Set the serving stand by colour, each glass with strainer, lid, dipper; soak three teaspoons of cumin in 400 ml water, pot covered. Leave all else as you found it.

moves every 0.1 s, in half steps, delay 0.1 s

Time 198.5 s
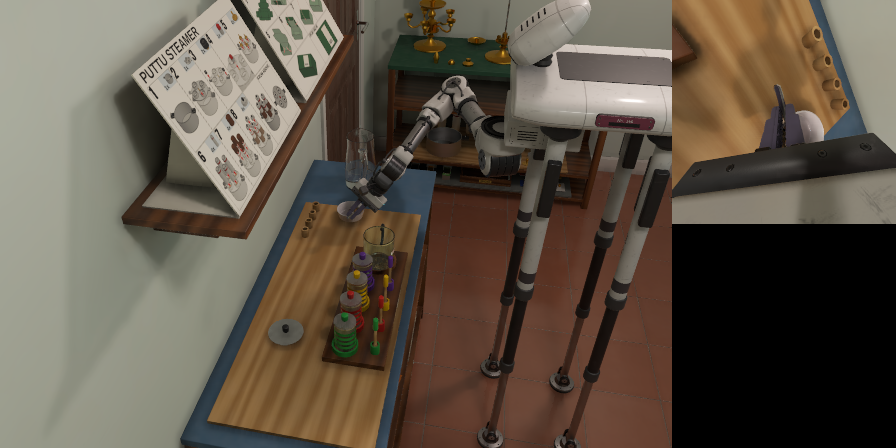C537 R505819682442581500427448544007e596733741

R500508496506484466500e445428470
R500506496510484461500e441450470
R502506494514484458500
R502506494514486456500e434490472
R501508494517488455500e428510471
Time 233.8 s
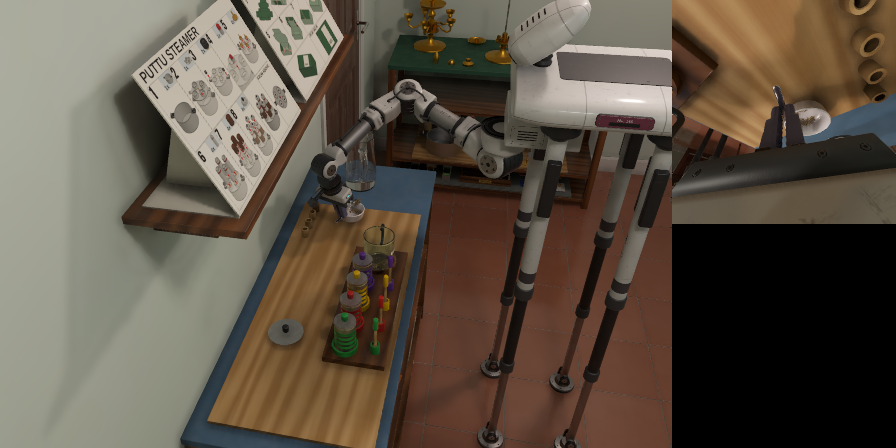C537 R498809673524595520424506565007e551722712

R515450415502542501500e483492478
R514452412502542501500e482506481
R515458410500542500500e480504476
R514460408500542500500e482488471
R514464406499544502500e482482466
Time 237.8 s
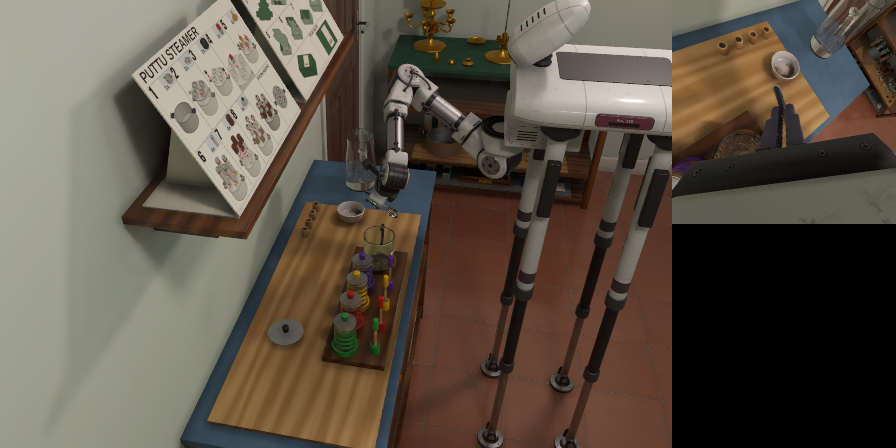C537 R522781655481575563558457569007e550706702

R537546590463546504500e607536616
R538544588463546506500e623542609
R538542588463546506500e636550600
R536542587463544506500e646556587
R535542587463544504500e648560570
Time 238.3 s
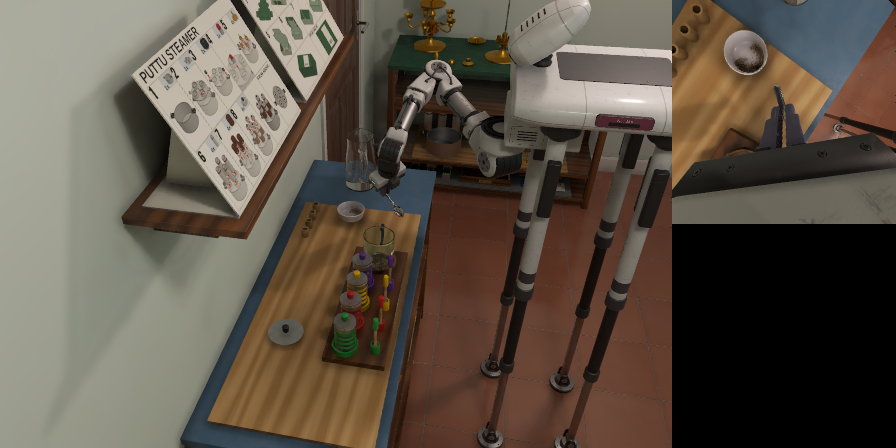C537 R532792678498592539584481550007e579717731

R534540589463544504500e650560551
R534540589463546504500
R532540588463546506500
R532540588463544506500
R530540587465544505500e622564496
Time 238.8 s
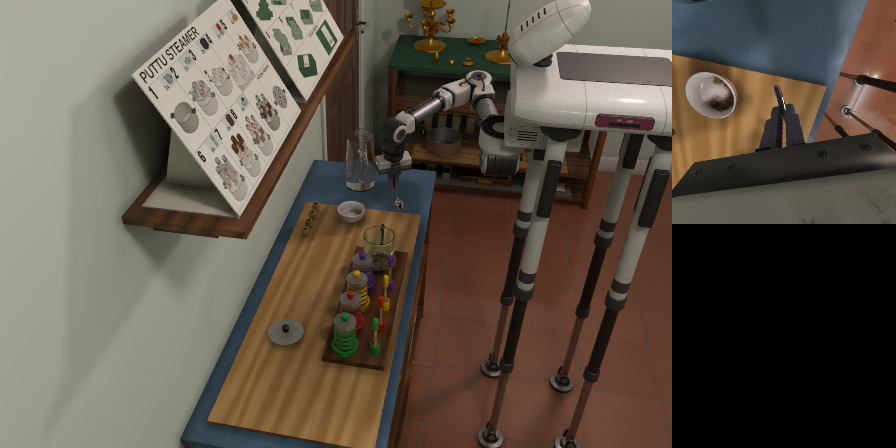C537 R542804703502600502599497513007e624737743

R530540587465544505500e604556486
R527542588468538504500
R527546588474532504500
R525550583486518503500
R523552573495508502500
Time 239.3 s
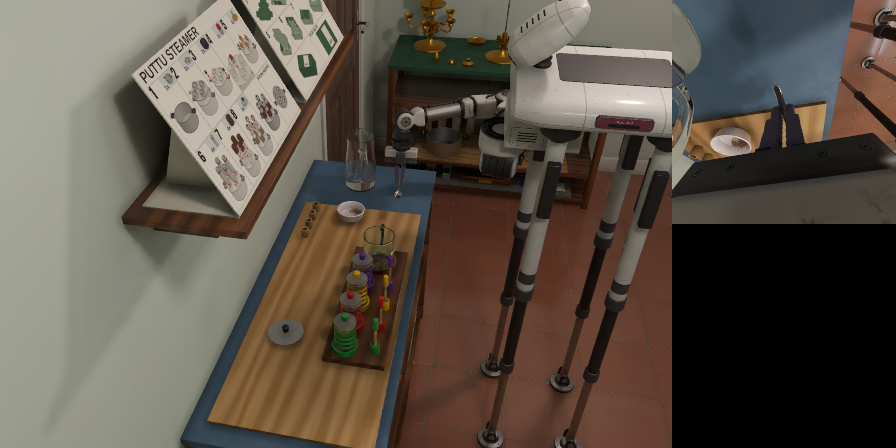C537 R550815725495597476598500480007e644751739

R515546550e509518495
R510536528
R504522511
R501514503
R498506499
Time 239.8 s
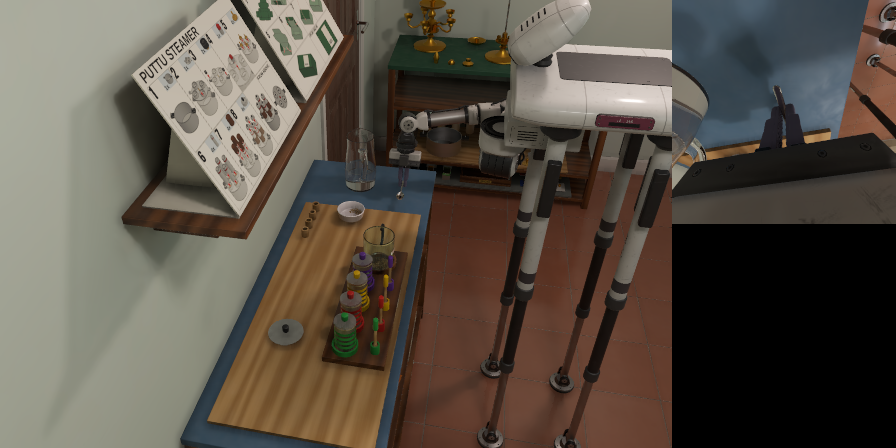C537 R554824734494597475598500479007e646755739

hold
hold
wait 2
R502514496499502497500
R501526494500502496500
R501532494
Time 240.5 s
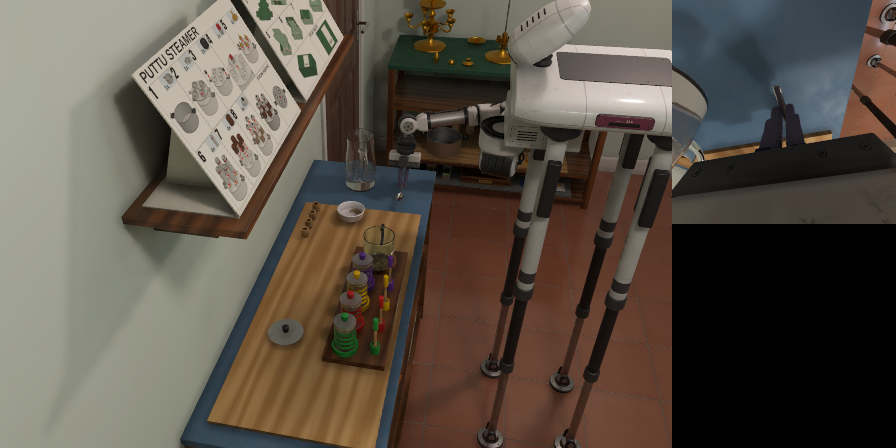C537 R554826734494597475598500478007e645755739

R499526497
R500520500
R500514500
hold
hold
